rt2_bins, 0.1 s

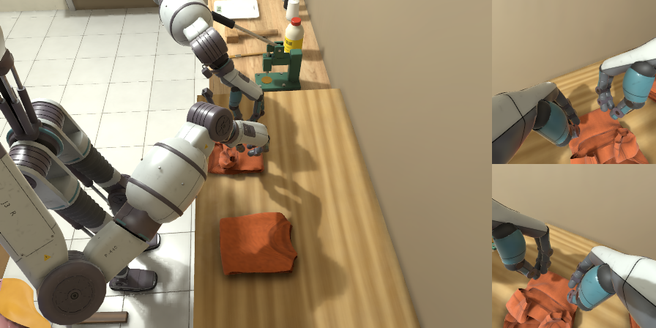R 543 -45 95, -10 29 -95, 99 7 -9, 5, tips 22 45 153, 30 71 155, 6 71 154. L 545 56 97, -9 -30 -95, -99 7 7, 0, tips 22 -49 152, 30 -67 153, 6 -70 154. Base. Camera 495 -731 922, 4 60 -80, 100 -7 0

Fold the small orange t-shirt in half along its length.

0 131 128 123 127 130 128 243 128 128 128 128 128 128 128 128 128 131 128 123 128 128 128 245 128 128 128 128 128 128 128 128 128 128 128 128
